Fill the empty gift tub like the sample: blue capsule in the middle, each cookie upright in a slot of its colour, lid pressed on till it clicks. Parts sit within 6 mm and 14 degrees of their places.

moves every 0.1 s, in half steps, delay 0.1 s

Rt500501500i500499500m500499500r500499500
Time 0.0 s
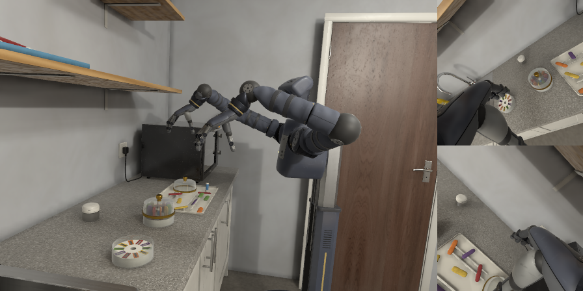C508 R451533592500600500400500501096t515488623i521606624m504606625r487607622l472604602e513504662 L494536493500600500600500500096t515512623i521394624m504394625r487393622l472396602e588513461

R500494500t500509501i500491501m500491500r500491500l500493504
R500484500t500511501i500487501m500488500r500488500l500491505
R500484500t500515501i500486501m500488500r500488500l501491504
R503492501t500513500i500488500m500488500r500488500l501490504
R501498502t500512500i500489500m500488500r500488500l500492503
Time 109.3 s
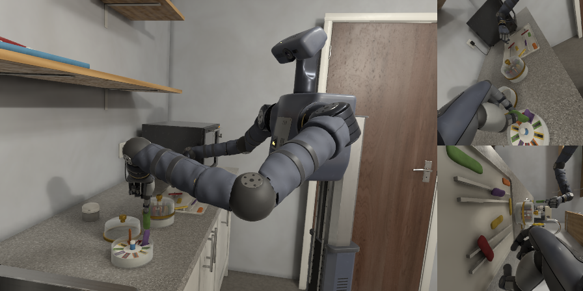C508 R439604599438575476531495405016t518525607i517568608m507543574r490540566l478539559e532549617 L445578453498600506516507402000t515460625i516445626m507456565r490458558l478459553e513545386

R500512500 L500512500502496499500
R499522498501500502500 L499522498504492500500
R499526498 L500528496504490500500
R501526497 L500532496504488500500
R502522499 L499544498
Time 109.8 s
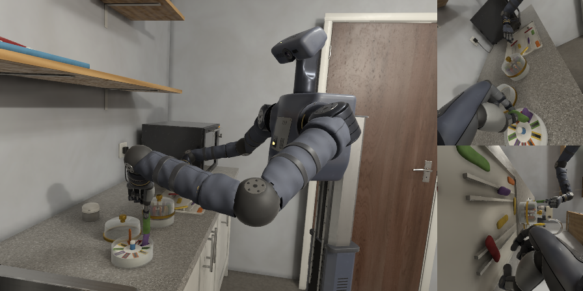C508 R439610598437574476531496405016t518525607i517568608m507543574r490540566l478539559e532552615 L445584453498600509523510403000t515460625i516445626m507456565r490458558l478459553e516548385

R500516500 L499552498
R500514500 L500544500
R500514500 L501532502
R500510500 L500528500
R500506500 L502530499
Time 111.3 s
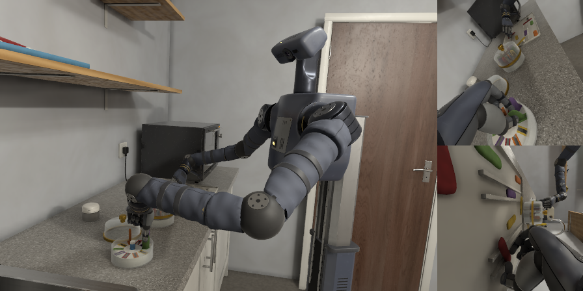C508 R439614599437574476531496405008t517529607i518560608m507543574r490540566l478539559e530554613 L445600453498600510524510403001t515464625i516442625m507456566r490458559l478459554e519554388

R500494500t501504499i501495499m500500497r500500497l501500497 L500490500i500501500m500502505r500500504l500500503
R502488499i501494498m500500497r500500497 L500480500t500499500r500500502l500500502
R502476499t500503499m500500497l500500498 L502466499m500502504r500500502
R501468497500502500500m500500497r500500497l500500498 L501454502t500503500i499496500m500500502l500500501
R501456482499506496500e517472521 L500452506503500501500t500505500i499494500m500499502r500500502l500500501
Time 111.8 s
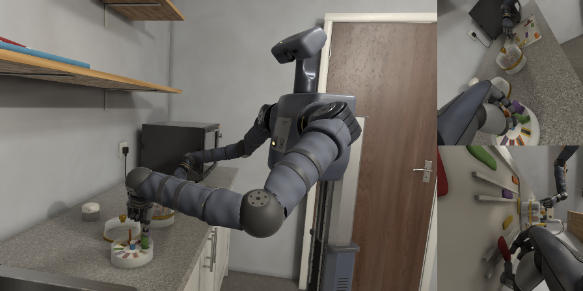C508 R439610598437574477530496405007t518530607i518561609m507544568r490540561l479539555e532552614 L445593453497600510524510403000t515465625i516442625m507458572r490459564l478460558e518552386

R504450462494514490500m500501498r500501498l500501498 L503458512504500500500
R508446430487530477500 L505458522509502501500m499499502r500501501l501500501
R510448401480544467500 L507456534513502501500r500501501
R513454387478550461500m500500499r500501499l500501499e519450527 L510460541514502503500l501501501e494498502
R513460387478552461500e502440525 L509464544514504503500
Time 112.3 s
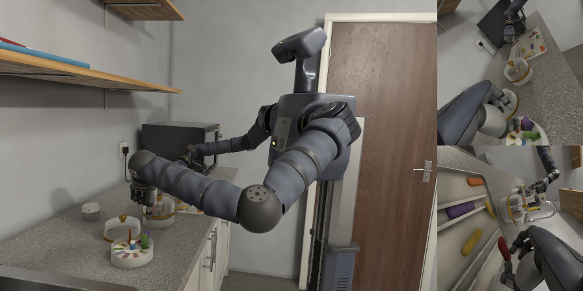C508 R441598581447583483503482402007t518530607i518561609m507545566r490541559l478540553e538545620 L446583459497598517523517404008t515469625i515437625m506457574r490460566l479460559e517551386

R510468397478546468500e485446517 L508470542512504504500
R506476409482540471500 L507476538512502502500
R506480418484538472500 L507480534510500503500
R505482427486534476500 L506480532510502503500
R507484432485532478500 L506482530509502501500
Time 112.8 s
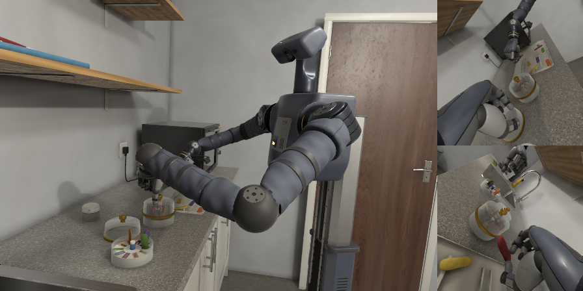C508 R445591556468594486458473413007t518530607i518561609m507544565r490541558l478541553e534531624 L448575470494596527520528406008t515469625i515437625m506457574r490460566l479461559e516551388

R507486432485530478500 L506484530509502501500
R508486423485534474500e486564476 L507484534510502503500
R508486413484540470500e485600457 L509480537510502503500
R509486404481546469500e480614439 L509478544512502502500
R509484395479550465500 L509476548514502503500
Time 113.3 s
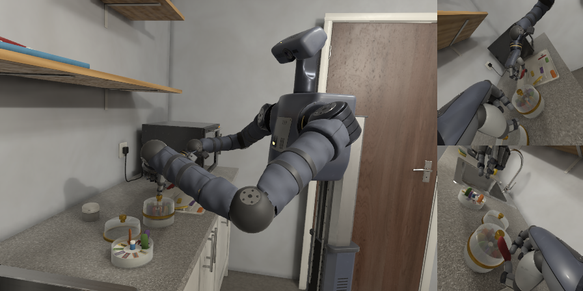C508 R448588535486597480427476436007t518530607i518561609m507544565r490541558l478541553e529543618 L450570480494593536518536409008t515469625i515437625m506457574r490460566l479461559e514553392

R508486391479552463500 L509478550514502503500
R509490395481550464500 L509480548512502504500
R510496407483544468500 L508482542512502502500
R508502430486534476500 L507484534509502501500
R507508454491522484500 L505490524505502502500
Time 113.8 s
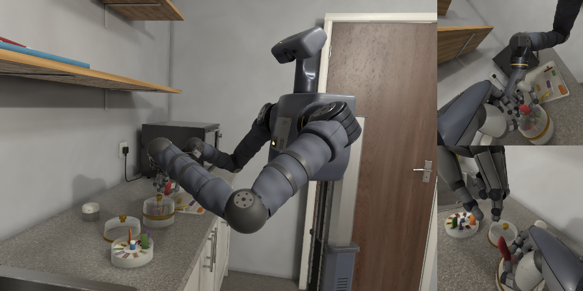C508 R451585505505593463402497479007t518530607i518561609m507544565r490541558l478541553e517572589 L452564493493588547515547413008t515469625i515437625m506457574r490460566l479461559e512556398

R504504479497510493500 L503496512503500501500
R502502495
hold
R500500500500500500500
R500500500 L499508498502500499500
L499526496504498499500
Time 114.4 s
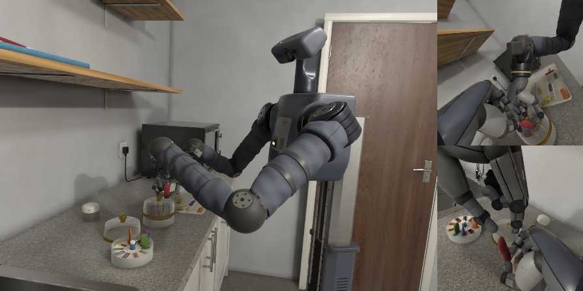C508 R451586503506592462401500484007t518530607i518561609m507544565r490541558l478541553e516573586 L453564495492587548515549414008t515469625i515437625m506457574r490460566l479461559e512557399

L497538497506496498500
L497536503
L499526509
L499516509
L500510506t500494500i501505500
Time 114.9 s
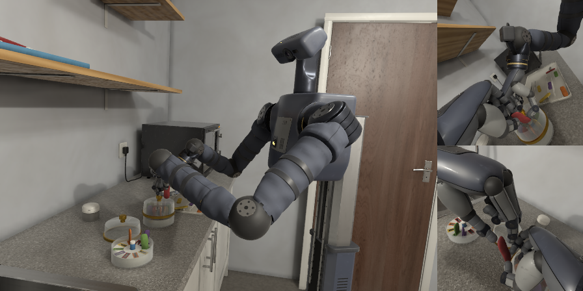C508 R451586502506592462401500484007t518530607i518561609m507544565r490541558l478541553e516573586 L452571495492586550517551416008t515469625i515437625m506457574r490460566l479461559e515561400

hold
L500502500t500494500i500506500
Lt500494500i500505500
Lt500495500i500505500
Lt500494500i501506500
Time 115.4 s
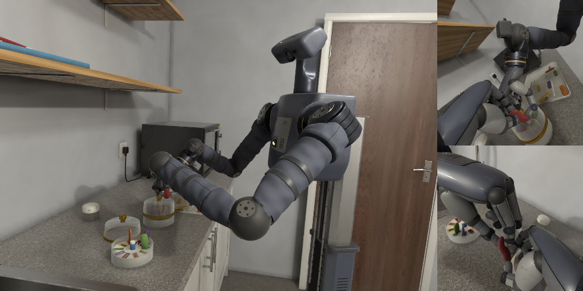C508 R451586502506592462401500484007t518530607i518561609m507544565r490541558l478541553e516573586 L452573496492586550517551416000t515463625i516443626m506457574r490460566l479461559e515562401

Rt499502499i501496498 Lt500496499i500503499
Rt500501500i500499500 Lt501492497i502507497m500500498r500500498l500500498
Rt500499500i500501500 Li502508497m501500497r500500497
Rt500497500i499503500 Li501505498l501500497
Rt500494501i499507500m500500501r500500501l500500501 Li500503498m500500497r500500497
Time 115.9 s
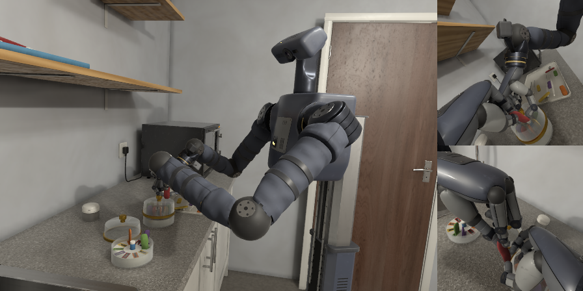C508 R451586503506592462401500484007t518530607i518561609m507544565r490541558l478541553e516573586 L452573496492586550517551416000t515462625i517447626m506457572r490460565l479461558e515562401

Rt499496500i499507499m500499505r500499504l500499503 Li500502498m500500497r500500497l501499497
Rt500498499i500504499m500500506l500499504
Rm500500506r500499504l500500503 Li500502498m500500497r500500497
R500498504t500500499i500501500m499500504r500500504l500500502 L500498500i500502498m500500497r500499498l500499498
R499494513r500500502l501500502 L501494497
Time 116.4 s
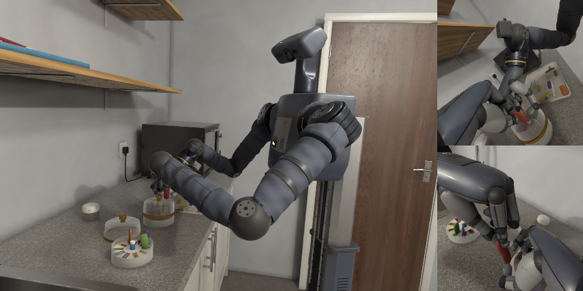C508 R451586503506592462401500484015t517526607i517568608m507544571r490540562l478540556e516573586 L452573496492586550517551416000t515462625i517448626m506457568r490460561l479460554e515562401

R498490522r500500502l501499503 L500490494
R498488527m500500501l500500501 L500486489t502490497i501502498m500499499r500499499
R499488530501494504500r500500501l500499501 L499484481499492498500
R500490539507482512500 L491484467493476494500
R502494549512470523500 L486490454487460488500i501506498
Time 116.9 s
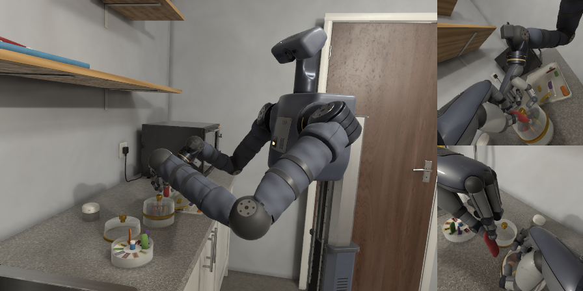C508 R451584508506592462402499482016t517526606i517569608m506544574r490540565l478540559e517571591 L452570494492586550519551416000t515460625i517445626m506456566r490459559l479459553e515561399

R505500554517460532500 L482496445483448485500
R507506555519454536500 L476504441482440483500
R507512555519452537500 L474510441482436481500
R507518555519452537500 L471514443482434481500
R506520553519454536500 L469516444482434481500
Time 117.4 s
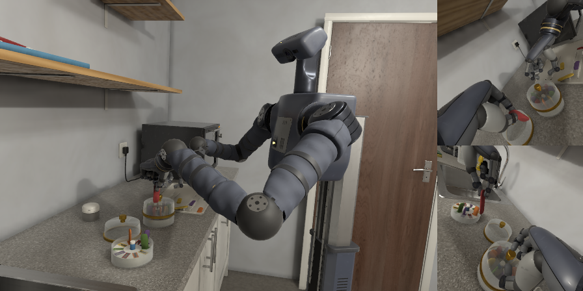C508 R451584523490597477419478446016t517526606i517569608m506544574r490540566l478539559e526556609 L446570478485594530563533430000t515459624i517444626m506456565r490459559l479459553e518555389

R508522553519452536500 L469520445482436481500
R510526552519452537500 L473524448481440484500
R509526548518456534500 L476524458483448485500
R506524541516464528500 L485520474489464489500
R503520533512468525500 L491516484493476492500
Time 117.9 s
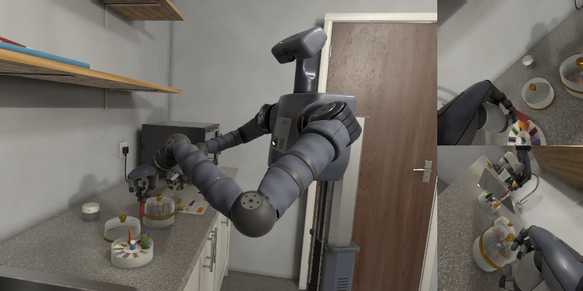C508 R453591537466593484459470414016t517526606i517569608m506544574r490540566l478539559e531534622 L439576464489599507595512472000t515459624i517444626m506456565r490459559l479459553e515556393

R504520531512470523500 L494514490493484494500
R505524533514468524500e520510503 L495506493495490498500
R506526532515466526500e533536497 L499502498
R509530533514464529500e543552494 L503500501500500500500
R508534536515460531500e539556489 L503500501
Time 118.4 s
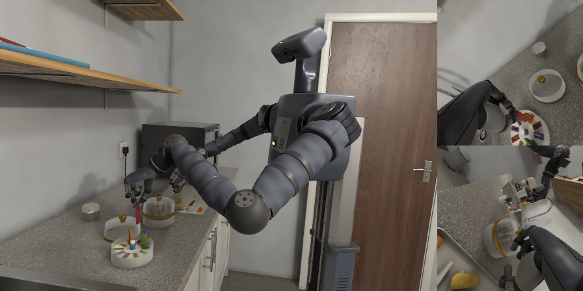C508 R453597547450585483492476403016t517526606i517569608m506544574r490540566l478539559e535532624 L437579461493600501599507485000t515459624i517444626m506456565r490459559l479459553e513556396

R506536530516462530500e529550486
R503532518514470524500
R502526510510480515500
R500512504505490507500
R500502500
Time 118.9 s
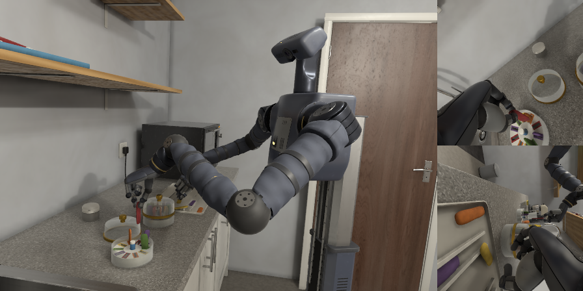C508 R454605553438575476525490404016t517526606i517569608m506544574r490540566l478539559e542544621 L437579461493600501599507485000t515459624i517444626m506456565r490459559l479459553e513556396

hold
Lt502494498i500508497
R499504498 L500504500500496500500
R497516499501498502500 L501514497501488502500
R495526498501496502500 L503524497503480501500
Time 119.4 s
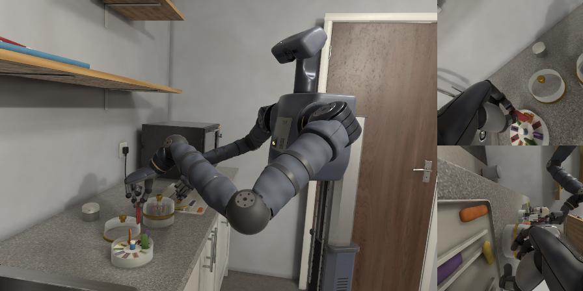C508 R454605553438574475526490404016t517526606i517569608m506544574r490540566l478539559e542545620 L437579461493600501599507486000t515460625i516445626m506456565r490459559l479459553e513556396

R493528499 L503528497503474501500e506516510
R495524498 L501534497503476501500e506516510
R497520499 L502546499
R500516500 L502550499
R500512500 L500540500500500500500
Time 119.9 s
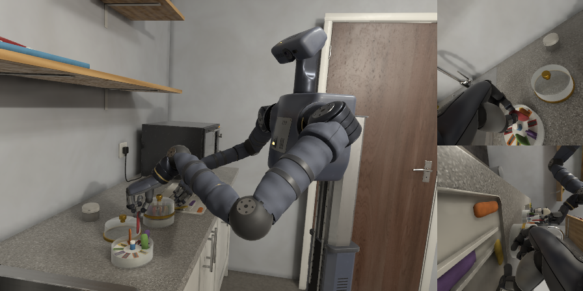C508 R453612553438574474528491405016t517526606i517569608m506544574r490540566l478539559e541551617 L438588460492600502600508504000t515460625i516445626m506456565r490459559l479459553e516561399

R499512498 L500530500
R500510500 L500528500
R500506500 L500530500
R500504500 L502528499
R500504500t500505500i500495500 L502520499t501496499i501504499
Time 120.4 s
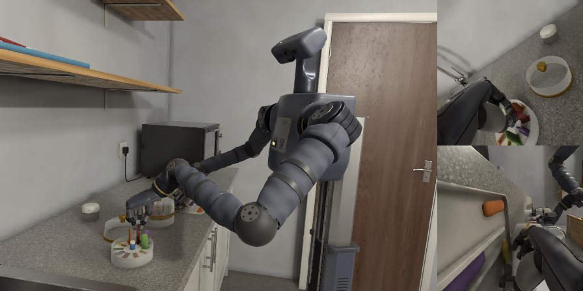C508 R453615552438574474528491405016t517526606i517569608m506544574r490540566l478539559e541553616 L437597460492600502600508504000t515460625i516445626m506456565r490459559l479459553e519564400

Lt500499500i500501500
Ri500495500 Lt500501500i500499500
Ri501494499 Lt500503500i499498500
R502500499i501494500 Li499498500
Rt500501500i501495500 Li500498500
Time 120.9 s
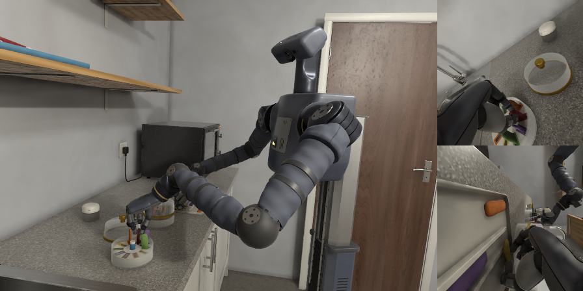C508 R453616553438574474528491405008t517531606i518563608m506544574r490540566l478539559e541554616 L438600460492600502600508504000t515462625i516443626m506456565r490459559l479459553e520565400

Rt500499499i500499499 Lt500502500i500499500m500500502r500500502l500501502
Rt501502498i501498497m500500498r500500498l501500499 Lt500501500m500502504r500500503l500500503
R500498500m500500497r500500497l501500497 L500496500m500500503r500500504l500501503
R500492500t501504499i501496499m500500497 L500488500m500500502r499500503l500500503
R500484500t500503499i500495499m500500497r500500497l501500497 L500476500m500500502
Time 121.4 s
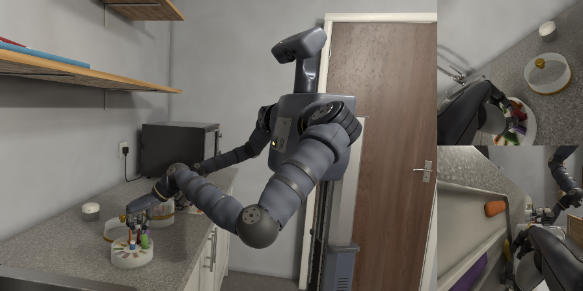C508 R453615552438574474528491405007t518530606i519562607m506544572r490540564l479539558e542553616 L438599460492600502600508504000t515464625i516442626m506457569r490459562l479460556e520565400

R500474500m500500497r500500497l500500498 L500462500m500500502r500500502l500500502
R499466498499502498500m500500497l500501498 L501454502500502500500t500506500i499495500m500500502r500500502
R500460494497508493500m500500497r500501498l500501498e492466518 L502456506501508502500m500500502l500500501e489480489
R499454487492518486500e489456520 L506460510504518505500m500500502r500501501l500500501
R498446473486532476500m500501498r499501498l500501499 L512458519507534508500m500500502r500501501
